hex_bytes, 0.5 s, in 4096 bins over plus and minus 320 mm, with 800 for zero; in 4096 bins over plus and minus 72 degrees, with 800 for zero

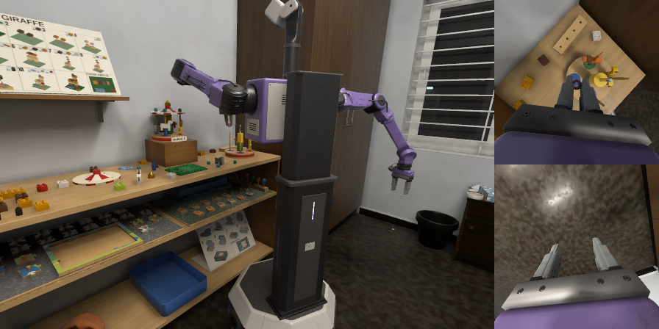R 868 469 1356, 0 100 0, -47 0 88, 60. L -104 140 1563, 7 89 45, 99 0 -15, 17. Base. Camera 1120, 1 24 97, 100 -3 0

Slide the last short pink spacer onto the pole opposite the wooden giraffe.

8008008008008008005C97FB80182380580580AFF0800800800
